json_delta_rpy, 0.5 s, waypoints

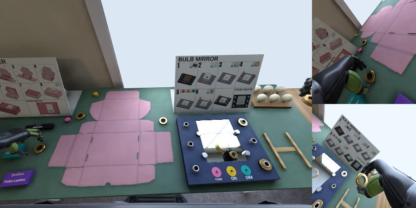R 357 -483 303, -1 1 -100, 98 19 0, 37, tips 15 20 124, 23 73 125, 6 73 125, -10 44 56, -22 42 51. L 308 535 47, 1 1 -100, -92 38 -1, 53, tips 15 -13 125, 24 -80 126, 6 -81 126, -10 -40 66, -22 -39 59. Base. Head 0 52. Camera 95 0 608, 62 0 -78, 0 -100 0

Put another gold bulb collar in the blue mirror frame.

{"right": {"position": {"x": -0.3, "y": 0.0, "z": 0.1}, "grip": 0.23, "thumb": {"thumb_x": 0.9, "thumb_y": 10.8, "thumb_z": -2.0}, "index": {"index_x": -0.1, "index_y": -5.9, "index_z": -0.9}, "middle": {"middle_x": -0.1, "middle_y": -4.9, "middle_z": -1.2}, "ring": {"ring_x": -0.1, "ring_y": 0.2, "ring_z": -0.2}, "little": {"little_x": 0.6, "little_y": -0.6, "little_z": -0.3}}, "left": {"position": {"x": 5.2, "y": -2.0, "z": -31.4}, "rotation": {"roll": -0.1, "pitch": 0.1, "yaw": 0.0}, "grip": 0.44, "thumb": {"thumb_x": 0.0, "thumb_y": -6.0, "thumb_z": 0.0}, "index": {"index_x": 0.0, "index_y": 5.0, "index_z": 0.0}, "middle": {"middle_x": 0.0, "middle_y": 8.5, "middle_z": 0.0}, "ring": {"ring_x": 0.0, "ring_y": 0.0, "ring_z": 0.1}, "little": {"little_x": 0.6, "little_y": 0.2, "little_z": -0.8}}, "base": {"forward": 0.1, "left": 0.1, "turn_left": 0.0}}
